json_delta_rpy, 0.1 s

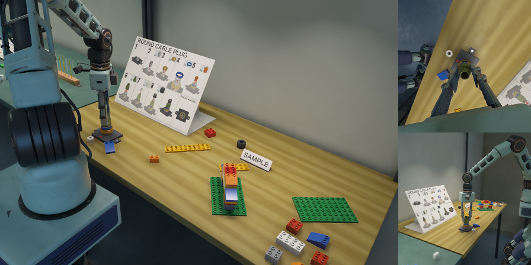R 437 318 83, 0 1 -100, 78 63 0, 34. Base. Camera -255 -509 661, 73 45 -52, 56 -83 6

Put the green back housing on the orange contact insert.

{"arm": {"rotation": {"roll": -0.1, "pitch": 0.2, "yaw": -11.4}, "grip": 0.21}}
